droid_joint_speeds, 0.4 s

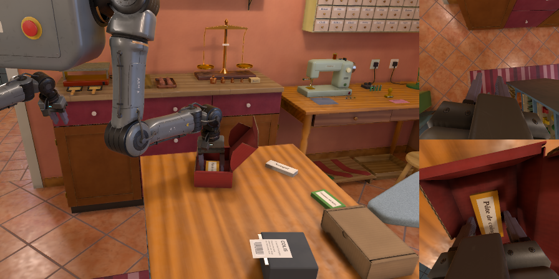R joints -16 -5 25 105 20 -86 -51, 280 -421 21, 0 -7 -100, 10 -99 7, 65. L joints -13 14 -5 113 -19 -73 36, 437 255 102, 42 4 -90, 11 -99 0, 32. Torso joints 620. Base. Camera -781 -533 624, 90 11 -42, 13 -99 2

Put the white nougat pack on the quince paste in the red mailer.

[-0.07, 0.08, -0.05, 0.27, 0.00, -0.21, 0.03, 0.31, 0.00, 0.00, 0.00, 0.00, 0.00, 0.00, 0.00, 0.66, 0.000, 0.000, 0.000, 0.000]
